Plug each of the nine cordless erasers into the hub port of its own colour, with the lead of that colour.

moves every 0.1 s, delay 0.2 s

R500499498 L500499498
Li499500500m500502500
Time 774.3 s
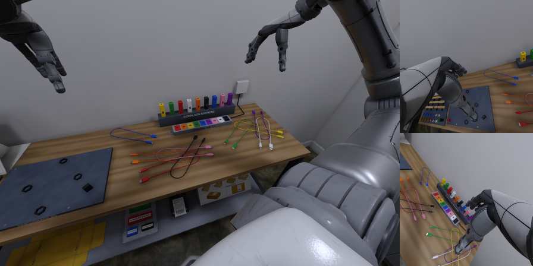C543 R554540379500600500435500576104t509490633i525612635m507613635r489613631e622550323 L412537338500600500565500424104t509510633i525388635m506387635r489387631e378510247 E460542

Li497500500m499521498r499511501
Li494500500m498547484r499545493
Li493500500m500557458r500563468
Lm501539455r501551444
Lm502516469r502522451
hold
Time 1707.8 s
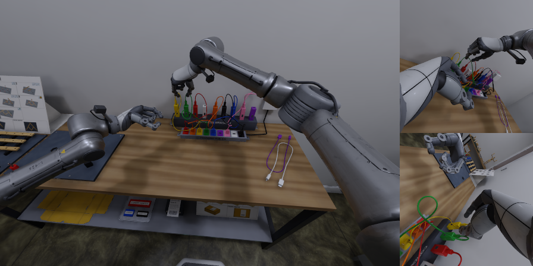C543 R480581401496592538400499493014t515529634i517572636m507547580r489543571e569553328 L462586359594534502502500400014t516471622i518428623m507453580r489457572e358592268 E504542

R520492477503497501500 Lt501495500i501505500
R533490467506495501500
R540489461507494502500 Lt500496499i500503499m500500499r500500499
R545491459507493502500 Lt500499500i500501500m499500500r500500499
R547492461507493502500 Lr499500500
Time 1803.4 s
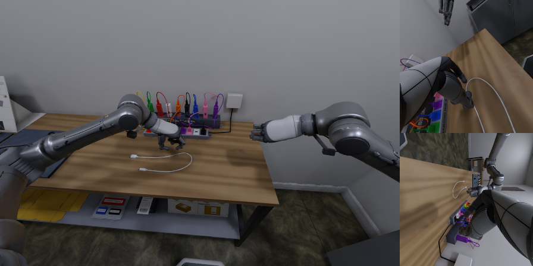C543 R554594348480567571404500473015t515529634i516573636m507547580r489543571e646582261 L465617352501600500402501482013t516470622i518428624m507453580r489457572e368581296 E504542

R495499499 L457496505500481500500
R490499500 L461496505500481500500
R486499500 L464498505500481500500e484484478
R482500501 L466499505500481501500e486487479
R481500500 L469500503500481501500
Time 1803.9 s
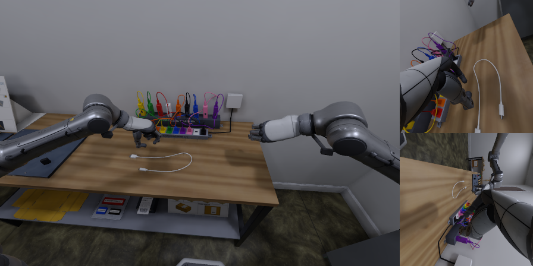C543 R551594348480567572404500473015t515529634i516573636m507547580r489543571e644584265 L442615355500600500414500450013t516470622i518428624m507453580r489457572e357573281 E504542

R480498500 L472500503500481500500
R481499500 L474502502500481500500
R481499501 L476503503500481501500
R481500501 L478505502500481501500
R481499500 L480506502500481500500
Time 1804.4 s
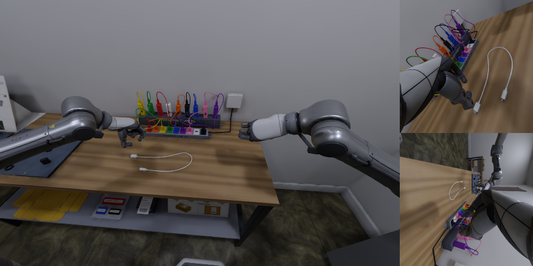C543 R540593349480567571404500473015t515529634i516573636m507547580r489543571e639588273 L426615357500600500438500422013t516470622i518428624m507453580r489457572e352569272 E504542

R481499500 L482507502501481500500
R481499500 L483509502501481501500
R481500500 L486511501500481501500
R482499501 L489513500500482501500
R484499500 L493515500500485500500
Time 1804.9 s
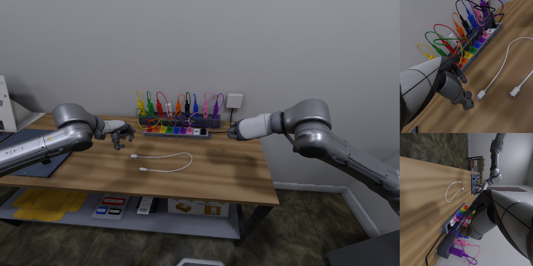C543 R530593350480567571404500473015t515529634i516573636m507547580r489543571e632592281 L417620359500600500468500405013t516470622i518428624m507453580r489457572e351573267 E504542

R488499500 L496516499500490500500
R491499499 L498510499
R494499499 L500503499
hold
R500499499
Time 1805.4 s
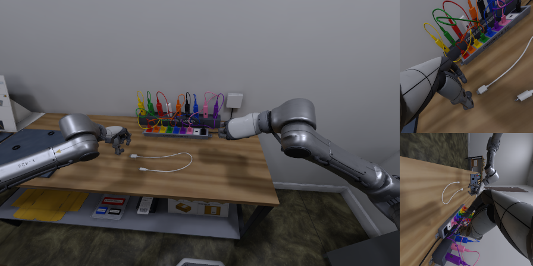C543 R524593350480567571404500473015t515529634i516573636m507547580r489543571e627594286 L414626359501600500483500402013t516470622i518428624m507453580r489457572e352579266 E504542

hold
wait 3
R502499499 L501498498
hold
hold
hold
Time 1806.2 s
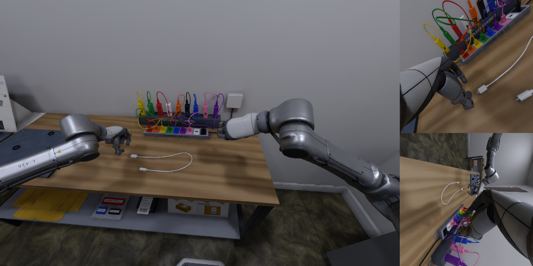C543 R524593350480567571404500473015t515529634i516573636m507547580r489543571e627594286 L415625359500600500482500402013t516470622i518428624m507453580r489457572e352579266 E504542

L508512498500496501500
L514525496501492501500
L513529496
L505524498
R500499498 L501517499
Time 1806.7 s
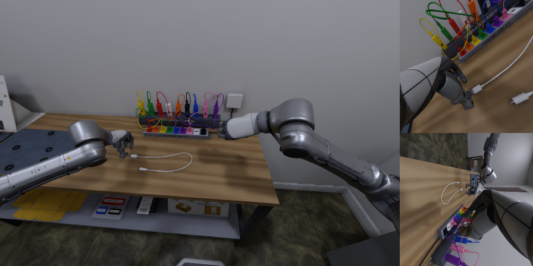C543 R524593350480567571404500473015t515529634i516573636m507547580r489543571e627594286 L418635358500600500489500401013t516470622i518428624m507453580r489457572e355588266 E504542

L500511499
L501505499
L501502499
L501501499
hold
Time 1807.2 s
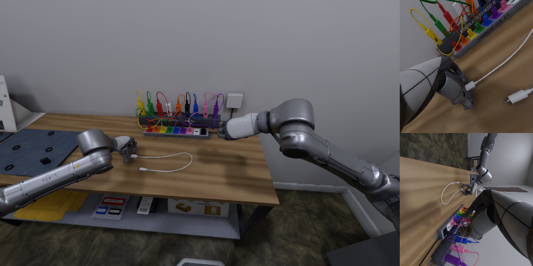C543 R524593350480567571404500473015t515529634i516573636m507547580r489543571e627594286 L418639358500600501489501401013t516470622i518429623m507453580r489457572e357592266 E504542

hold
Lt501496500i500503501
Lt501495500i500504501
Lt501495500i500505500
L500501498t501495500i501505500
Lt501495500i501505500
Lt500499500i500501500
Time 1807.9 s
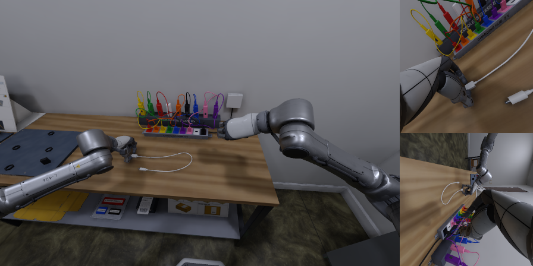C543 R524593350480567571404500473015t515529634i516573636m507547580r489543571e627594286 L418639358500600501489501401006t517465622i518432624m507453580r489457572e357592266 E504542

Lt501495498i501506498m500500499r500500498
Lt501489495i502511494m500500497r500500497
Lt501485494i502515493m500500496r500500497
Lt501486495m500500496r500500497
L500497498t501485495m500500497r500500497
L501492498t501485495m500500497r500500497
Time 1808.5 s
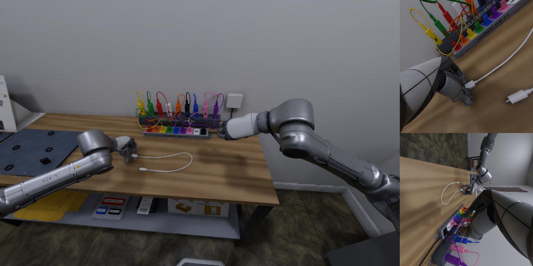C543 R524593350480567571404500473015t515529634i516573636m507547580r489543571e627594286 L418639358500600501489500401002t518463622i519435622m507453576r489457568e357592266 E504542

L503484496500500499500t501486495m500500497r500500497
L506478494500500498500t501486495m500500497r500499497
R497499498501498501500 L508477492499501494500t501486495m500500497r500499497
R490498497502494502500 L507480492498503488500t501486495m500500497r500499497
R483497495503490503500 L506483494497504483500t501486495m500499497
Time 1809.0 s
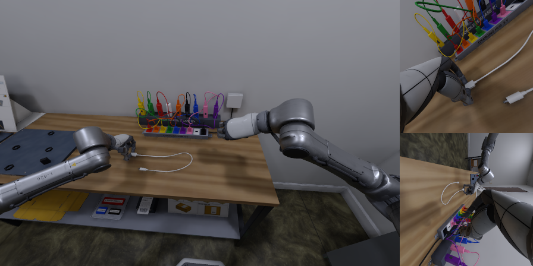C543 R524593350480567572404500473015t515529634i516573636m507547580r489543571e627594286 L420633356502600500489500401002t518462622i519435623m507453572r489456563e355588265 E504542

R477496494504487503500e491504508 L507485494497504481500t501486495r500499499
R476496494505485504500 L508486495497504481500t501486495m500499499r499498499
R477497495505484505500 L508485495497504481500t501486495m500499499
R479497496505484505500 L509485495497504481500t501486495
R480497495505484505500 L511486495497504482500t501486495
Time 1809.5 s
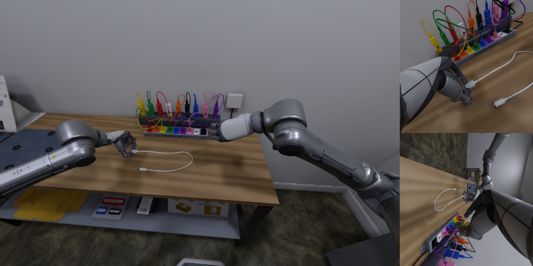C543 R513592348462561570411498454015t515529634i516573636m507547580r489543571e624595290 L425625353531595494482500402003t518462622i519435623m507452568r489454560e351581259 E504542

R480496495505484505500 L512486496496504482500t501486495
R480497496505484504500 L513486497496505482500t501486495
R480497497505484504500 L515485497495505482500t501486495
R480497496505484504500 L516485498495504482500t501486494
R479497496505484505500 L518484498495504481500t501486494
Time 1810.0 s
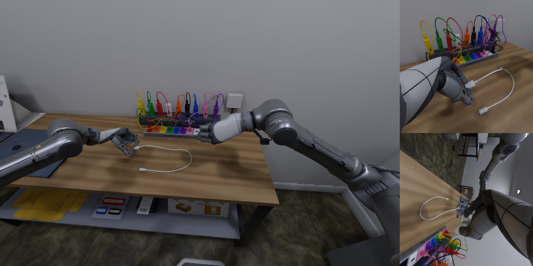C543 R500590346437550559430497428015t515528634i516573636m507547580r489543571e619594295 L433617351560578484474500403003t518462622i519435623m507451568r488453560e350579258 E504542

R479497496505484505500 L520484498495504482500t501486495
R477496496505484504500 L523482498494504482500t501486495
R475496495505484504500 L526480499493504482500t501486495
R475496495504487504500 L526481500494504484500t501486495
R476496495503490503500 L525482501495504486500t501486495
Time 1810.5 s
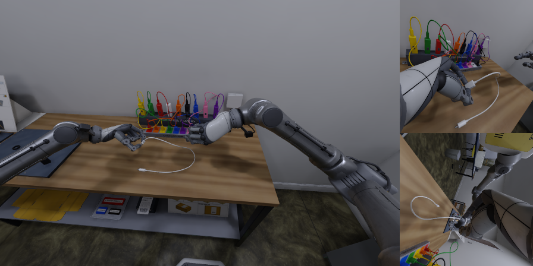C543 R489589343420541544451499413015t515528634i516573636m507547580r489543571e608597302 L443609350579556474468500405003t518462622i519435623m507451568r488453560e354588262 E504542

R480496495502494502500 L522485501496503490500t501486495
R483496495 L517488501497502493500t501486495e507508512
R489497496 L512492500499501495500t501486494e504504508
R495498498500500500500 Lt501486494e503503504
R500499499 L502498499t501486495
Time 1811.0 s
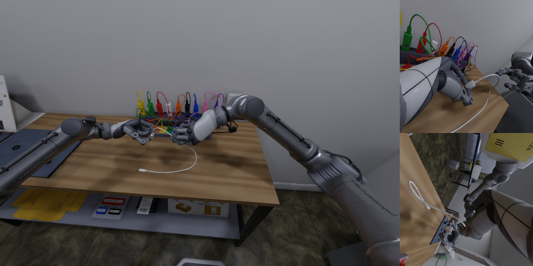C543 R477587341414536535462500407015t515528634i516573636m507547580r489543571e598597307 L453600351586537465463500407003t518462622i519435623m507451568r488453560e359594268 E504542

Lt501486495
Lt501486495
Lt501486495
Lt501486495
Lt501486495
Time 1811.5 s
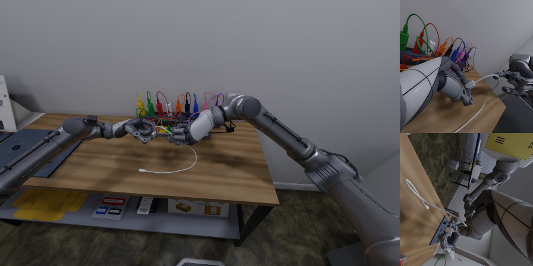C543 R477587341414536535462500407015t515528634i516573636m507547580r489543571e598598307 L454600351587536465463500407003t518462622i519435623m507451568r488453560e359594268 E504542

Lt501486494
Lt501486494
Lt501486495
Lt501486495
Lt501486495
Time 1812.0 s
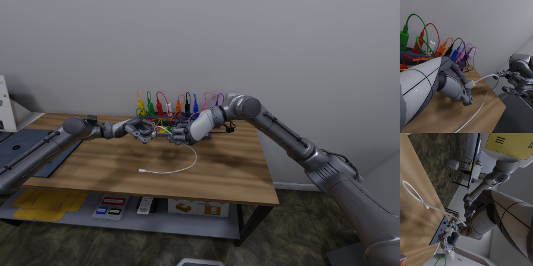C543 R477587341414536535462500407015t515528634i516573636m507547580r489543571e598598307 L454600351587536465463500407003t518462622i519435623m507451568r488453560e359594268 E504542

Lt501486495
Lt501486495
Lt501486494
Lt501486494
Lt501486495
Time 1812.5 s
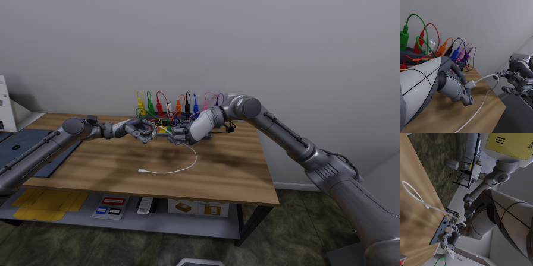C543 R477587341414536535462500407015t515528634i516573636m507547580r489543571e598598307 L454600351587536465463500407003t518462622i519435623m507451568r488453560e359594268 E504542

Lt501486495
Lt501486495
Lt501486495
Lt501486495
Lt501486494
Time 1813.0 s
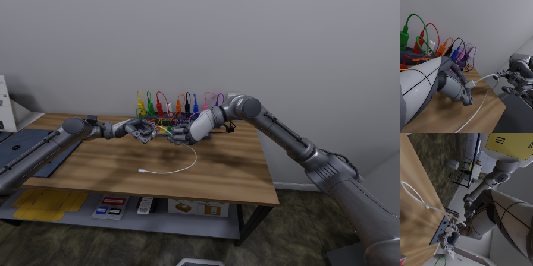C543 R477587341414536535462500407015t515528634i516573636m507547580r489543571e598598307 L454600351587536465463500407003t518462622i519435623m507451568r488453560e359594268 E504542

Lt501486494
R494502502 Lt501486494
R486505505 Lt501486495
R476509508 Lt501486495
R471512511 Lt501486495
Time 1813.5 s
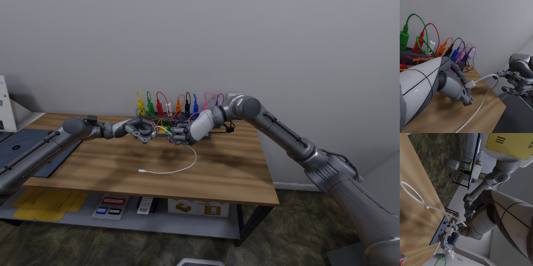C543 R475588342414536535462500407015t515528634i516573636m507547580r489543571e595598308 L454600351587536465463500407003t518462622i519435623m507451568r488453560e359594268 E504542

R471511511 Lt501486495
R476509509 Lt501486495
R483506506 Lt501486494
R488505504 Lt501486494
R491504503m500500501e491497504 Lt501486495
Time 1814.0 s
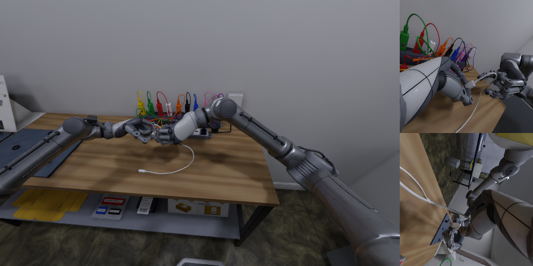C543 R462593347413536535463500407015t515528634i516573636m507547580r489543571e584599312 L454600351587536465463500407003t518462622i519435623m507451568r488453560e359594268 E504542

R493502502 Lt501486495
R496500501 Lt501486495
Lt501486495
Lt501486495
Lt501486495
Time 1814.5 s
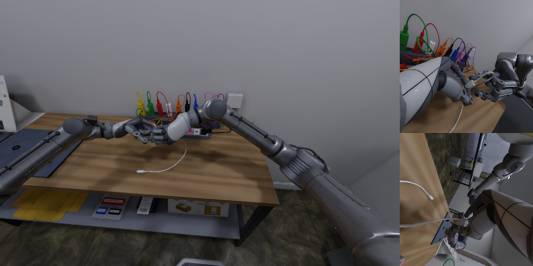C543 R458595349413536535463500407015t515529634i516573636m507547580r489543571e581599313 L454600351587536465463500407003t518462622i519435623m507451568r488453560e359594268 E504542

Lt501486495
Lt501486495
Lt501486495
Lt501486494
Lt501486494
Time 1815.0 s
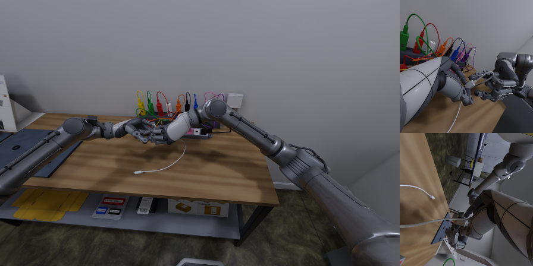C543 R458595349414536535462500407015t515529634i516573636m507547580r489543571e581599313 L454600351587536465463500407003t518462622i519435623m507451568r488453560e359594268 E504542

R500499499500500499500 Lt501486495
R499498500500501496500 Lt501486495
R498496501499501493500 Lt501486495
R497495502499502491500 Lt501486495
R497496502499502491500 Lt501486495
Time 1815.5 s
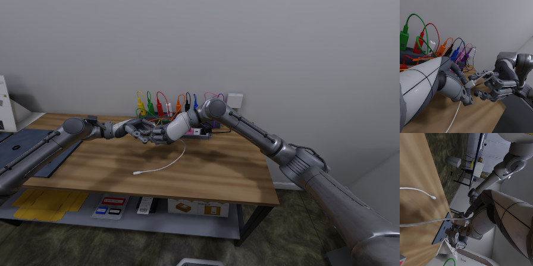C543 R457595349415539536462502408015t515529634i516573636m507547580r489543571e580596315 L454600351587536465463500407003t518462622i519435623m507451568r488453560e359594268 E504542

R499497501500501494500 Lt501486495
Rr500500501 Lt501486495
Lt501486495
Lt501486495
Rr500501500 Lt501486495
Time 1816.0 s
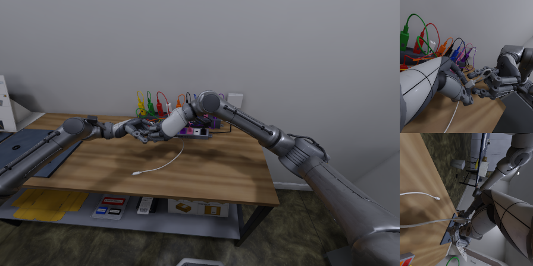C543 R457594350420548537460505408015t515529634i516573636m507547580r489543571e579591318 L454600351587536465463500407003t518462622i519435623m507451568r488453560e359594268 E504542

Lt501486495
Lt501486494
Rt500502500i500496500 Lt501486494
R500498499t501504500i501494500r500499500 Lt501486495
R499498499t501504500i501494500 Lt501486495
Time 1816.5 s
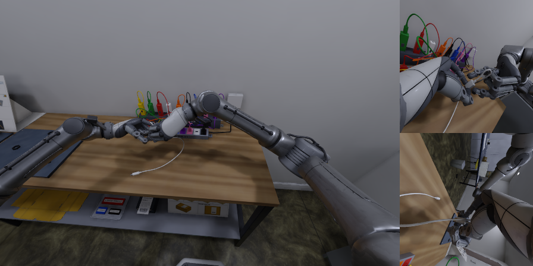C543 R456594350420548537460505408015t515529634i516573636m507547580r489544571e579591318 L454600351587536465463500407003t518462622i519435623m507451568r488453560e359594268 E504542

Rt500504500i500494499 Lt501486495
Rt500503501i500494500 Lt501486495
Rt500503500i500495500 Lt501486495
Rt501505500i500500499 Lt501486495
Rt501511497i502488496m500500499r500500499 Lt501486495
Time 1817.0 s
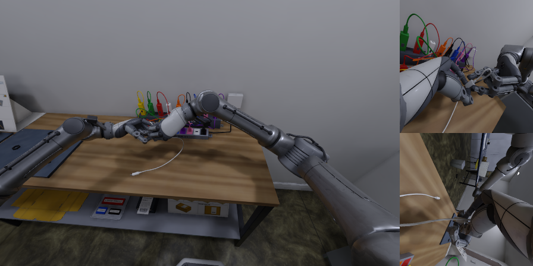C543 R456594350420548537461504408006t516534635i517565636m507547581r489543571e579590318 L454600351587536465463500407003t518462622i519435623m507451568r488453560e359594268 E504542

Rt503524491i505475490m500500497r500500497 Lt501486495
Rt504535484i507464483m500500496r500500497 Lt501486495
Rt504536483i507463481m500500496r500500497 Lt501486495
Rt504535484m500500497r500500497 Lt501486495
Rt504535483m500500497r500500497 Lt501486495
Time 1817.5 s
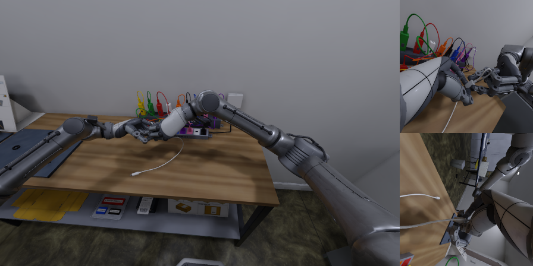C543 R456594350420548537461504408002t516537634i517563636m507547576r489543568e579590318 L454600351587536465463500407003t518462622i519435623m507451568r488453560e359594268 E504542

Rt504536483m500500497r500500497 Lt501486495
Rt504536483i507463481m500500497r500501497 Lt500486495
Rt504536483m500500497r500501497 Lt500486495
Rt504536483m500500497 Lt500486495
Rt504536483i507462480m500500497r500501498 Lt500486495
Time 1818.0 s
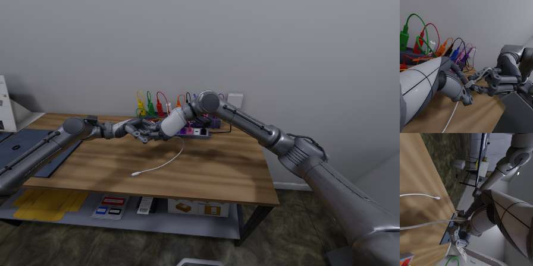C543 R456594350420548537461504408002t516537634i517564636m507547572r489544563e579590318 L454600351587536465463500407003t518462622i519435623m507451568r488453560e359594268 E504542

Rt504536483m500501497 Lt500486495
Rt504536483r500501499 Lt500486495
Rt504536483m500501499r500502499 Lt500486495
Rt504536483 Lt500486495
Rt504536483 Lt500486495
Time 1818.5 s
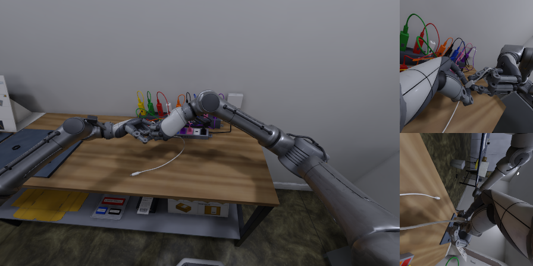C543 R456594350420548537461504408002t516537634i517563636m507548568r489545561e579590318 L454600351587536465463500407003t518462622i519435623m507451568r488453560e359595268 E504542

Rt504536483 Lt500486495
Rt504536483 Lt500486495
Rt504536483 Lt500486495
Rt504536483 Lt500486495
Rt504536483 Lt500486495
Rt504536483 Lt500492497i501508497
Rt504536483 Lt500499500i500501500
Rt504536483 Lt500501500i500499500
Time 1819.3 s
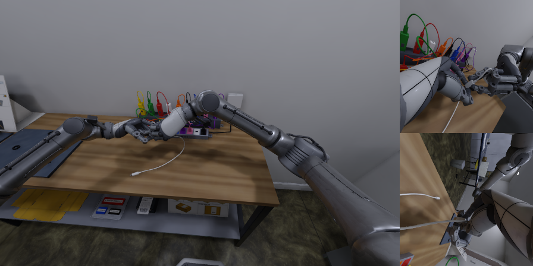C543 R456594350420548537461504408003t516537634i517563636m507549568r489547560e579590318 L454600351587536465463500407003t518462622i518435623m507451568r488453560e359595268 E504542

Rt504536483
Rt504536483 Lt500501500
Rt504536483 Lt500501500i500500499
Rt504536483 Lt499505500i499496500
Rt504536483 Lt499506500i499494500m500501505r500502505
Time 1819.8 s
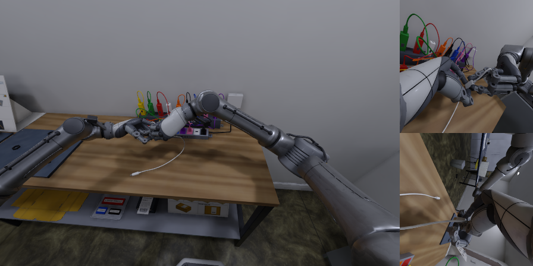C543 R456594350420548537461504408003t516537634i517563636m507549568r489547560e578590318 L454600351587536465463500407006t517464622i518432623m507451568r488453560e359594268 E504542

Rt504536483 Lt499505500m500501506r500501505
Rt504536483 Li500499500m500500506r501501506
Rt504536483 L496497500500500501500m500500507r501501506
Rt504536483 L487493502500499502500
Rt504536483 L479491503502498505500m500501504r500501503
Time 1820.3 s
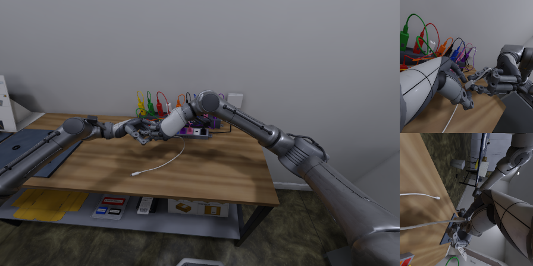C543 R456594350420548537460504408003t516537634i517563636m507549568r489547560e578590318 L454600351587536465463500407014t516470622i518428623m507452576r489455568e359594268 E504542

R501499498t504536483 L478491502504496510500r500501502
R502499498500501501500t504536483 L481492499506495515500m500500501
R504499498500503500500t504536483 L484493497506494517500
R507500498499505500500t504536483 L486495496505494517500
R508501498499506499500t504536483 L487496495505494517500
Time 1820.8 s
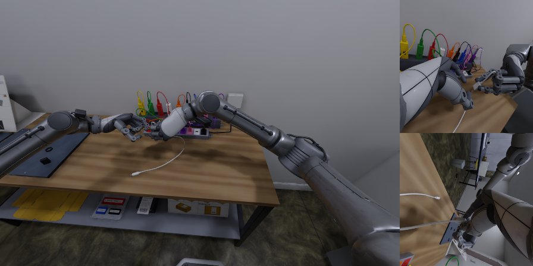C543 R457594350421547538459504409003t516537634i517563636m507549568r489547560e580591318 L443597352580554474470500405014t516470622i518428623m507453580r489457571e353581264 E504542

R510502497498509499500t504536483 L488497495505494518500
R512502497498511499500t504536483 L489499494505494518500
R513501496498513499500t504536483 L490500494504494517500
R512501496498514499500t504536483 L491501494503495517500
R511502496497514498500t504536483 L491502494503495518500
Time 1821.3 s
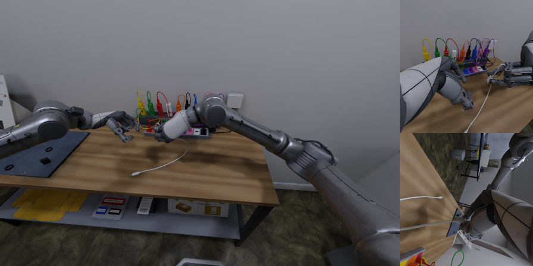C543 R462595350430551551442502418003t516537634i517563636m507549568r489547560e586593315 L435598351560580488481500402014t516470622i518428623m507453580r489457571e348564259 E504542

R511502497497514498500t504536483 L492504494503494518500
R511501497497514499500t504536483 L493505494503494518500
R510501496497514499500t504536483 L494507494502494518500
R510501497498514499500t504536483 L495509494502494518500
R510501497498514499500t504536483 L495511495502494518500
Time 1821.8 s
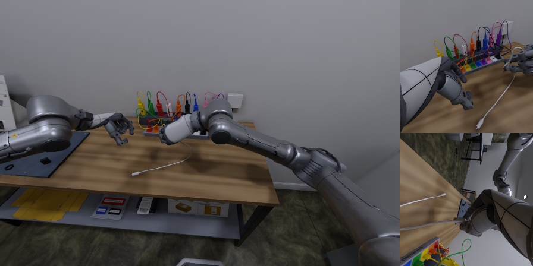C543 R468596350444555562426500433003t516537634i517563636m507549568r489547560e590598311 L430601349535593496490500400014t516470622i518428623m507453580r490457571e348559260 E504542

R510501497497514499500t504536483 L496514495501494518500
R511501497497514498500t504536483 L497517495500495518500
R511501498498514498500t504536483 L499520496500495516500
R511501498498514498500t504536483 L500521497500497512500
R511502497497514499500t504536483 L500518498500498507500
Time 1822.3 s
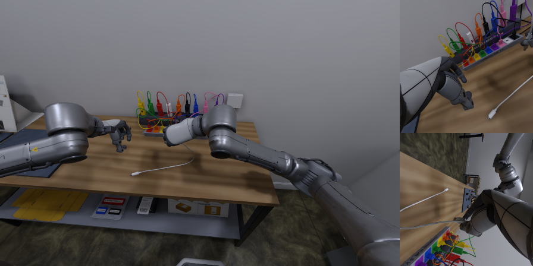C543 R473598349462560571412499453003t516537634i517563636m507549568r489547560e588605307 L427609347506600500501500400014t516470622i518428623m507453580r489457571e351567269 E504542

R511502497497514499500t504536483 L500510498
R511501497498513498500t504536483 L501503498500500501500
R510501498498511498500t504536483
R509501498499508499500t504536483
R507501499499506499500t504536483
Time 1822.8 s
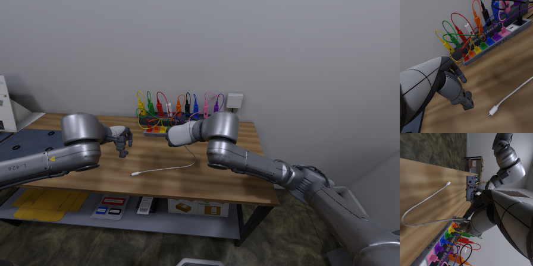C543 R480599349482564574403500476003t516537634i517563636m507549568r489547560e585610305 L426614347500600500502500400014t516470622i518428623m507453580r489457571e353572271 E504542

R505500498499504499500t504536483
Rt504536483
Rt504536483
R501499499t504536483
Rt504536483
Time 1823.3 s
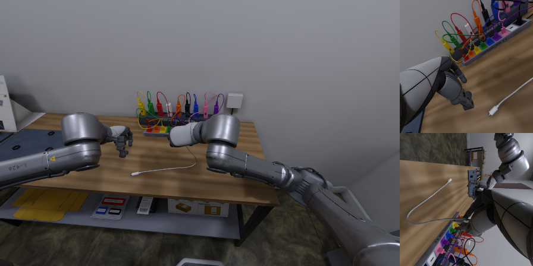C543 R481599348486565574402501481003t516537634i517563636m507549568r489547560e584610305 L426614347500600500502500400014t516470622i518428623m507453580r489457571e353572271 E504542

R501500499t504536483
Rt504536483
Rt504536483e500499495 Le501498500
Rt504536483e501497493 L500500499e501496499
R501499499t504536483e502494491 Le502496499
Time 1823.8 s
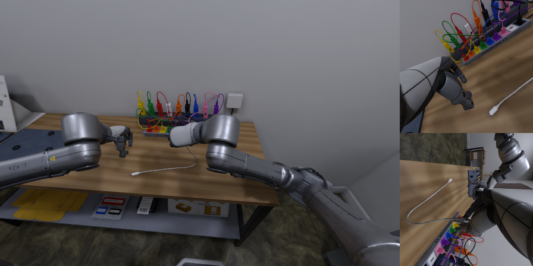C543 R481600348486565574402501481003t516537634i517563636m507549568r489547560e584611304 L426615347500600500502500400014t516470622i518428623m507453580r490457571e353572271 E504542

Rt504536483e503494490 Le502497498
Rt504536483e503492489 Le503495498
Rt504536483e503491488 Le503495498
Rt504536483e503490488 Le504494498
Rt504536483e503490488 Le504494497
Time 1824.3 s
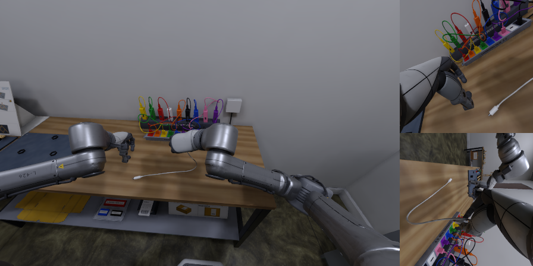C543 R481609348486565574402501481003t516537634i517563636m507549568r489547560e585617299 L426624347500600500502500400014t516470622i518428623m507453580r489457571e353578270 E504542

Rt504536483e503490488 Le504494497
Rt504536483e502491490 L501499499e504495498
Rt504536483e502492492 Le503495499
R501499499t504536483e501493494 L501498499e503496499
R501498499t504536483e501494496 Le502498499
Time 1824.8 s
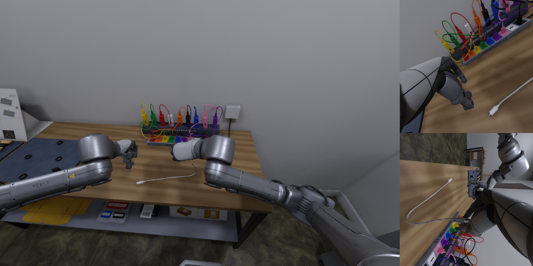C543 R481619349486565574402501481003t516537634i517563636m507549568r489547560e587622294 L426634347500600500502500400014t516470622i518428623m507453580r490457571e355585268 E504542

Rt504536483e500497498
Rt504536483
Rt504536483
Rt504536483
Rt504536483
Rt504536483
